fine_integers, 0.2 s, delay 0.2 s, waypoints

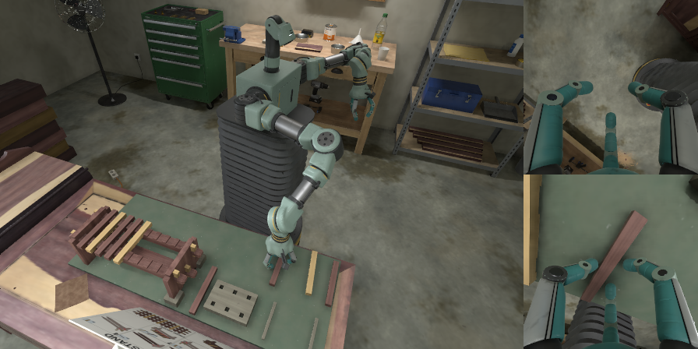R 376 -526 43, 0 1 -100, -98 -18 0, 43, tips 0 -30 147, 25 15 147, -25 14 147. L 386 239 273, 26 -5 -97, -14 -99 2, 59, tips 0 37 146, 33 -19 147, -33 -19 147. Base. Camera 600 -1051 969, -37 64 -67, 85 52 3
37624,-52553,4255,-24130,20059,75,4268,0,-2977,14701,2506,1458,14659,-2548,1440,14674,38575,23936,27325,30724,-2133,4046,5926,0,3728,14624,3284,-1875,14667,-3282,-1876,14667,0,0,0

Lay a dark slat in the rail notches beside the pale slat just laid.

37723,-52567,3269,-24112,20106,58,4218,0,-2890,14697,2524,1483,14733,-2582,1450,14683,38582,23941,27319,30720,-2133,4048,5969,0,3751,14629,3338,-1924,14696,-3337,-1925,14696,17,52,6
